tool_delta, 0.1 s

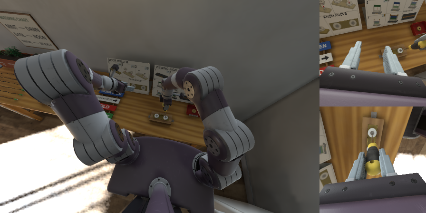R 45 646 395, -1 100 0, 8 0 -100, 31. L -194 508 452, 39 75 54, 81 0 -59, 50. Base. Camera 884, 0 86 52, 100 0 0

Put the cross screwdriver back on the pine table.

R500499496500500500491 L500500500 B500500500
